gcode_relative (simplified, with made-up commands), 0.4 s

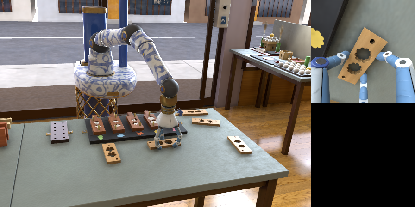R 635 189 14, -1 0 -100, 100 3 -1, 65, tips 0 -42 147, 33 21 146, -34 22 146. Base. Camera 1715 -233 664, -88 30 -37, 30 95 5

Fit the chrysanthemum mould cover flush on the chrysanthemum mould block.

G91 G1 X-8.0 Y0.9 Z40.0 A0.1 B0.0 C2.2 S49.0
M100 (index) 2.5 -1.1 0.7
M100 (middle) -0.2 -2.5 0.7
